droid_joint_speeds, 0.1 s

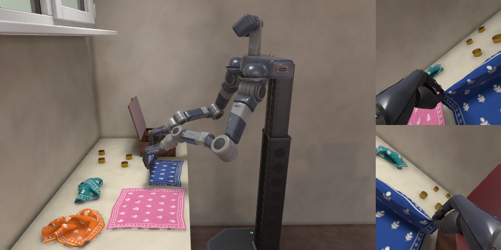R joints 51 36 -89 88 -2 -51 52, 573 -155 909, 25 0 -97, 97 0 25, 0, tips 15 39 125, 22 50 126, 8 50 126, -12 47 122, -28 49 109. L joints 44 44 -95 87 -2 -54 66, 573 121 909, 26 0 -97, -97 0 -26, 0, tips 17 -42 124, 22 -54 127, 3 -46 125, -12 -47 122, -27 -49 109. Torso joints 692. Base. Camera 392 1490 1542, -2 -96 -29, -100 2 0

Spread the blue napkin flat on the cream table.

[0.00, 0.00, 0.00, 0.00, 0.00, 0.00, 0.00, 1.00, 0.000, 0.000, 0.000, 0.000, 0.000, 0.000, 0.000, 0.000, 0.000, 0.000, 0.000, 0.000, 0.000, 0.000, 0.000, 0.00, 0.00, 0.00, 0.02, 0.00, -0.02, 0.00, 1.00, 0.000, 0.000, 0.000, 0.000, 0.000, 0.000, 0.000, 0.000, 0.000, 0.000, 0.000, 0.000, 0.000, 0.000, 0.000, 0.000, 0.000, 0.000, 0.00]
